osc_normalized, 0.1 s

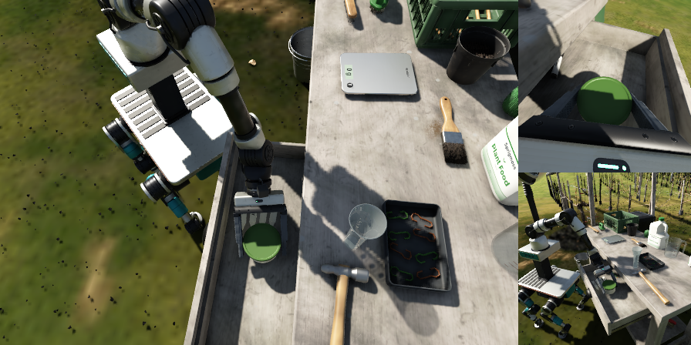R 700 -84 768, 62 -45 -64, -59 -81 0, 106. Camera 892 -183 1638, -40 25 -88, 61 79 -6

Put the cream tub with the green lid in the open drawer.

[0.003, -0.006, -0.021, 0.000, 0.000, 0.000, -0.58]
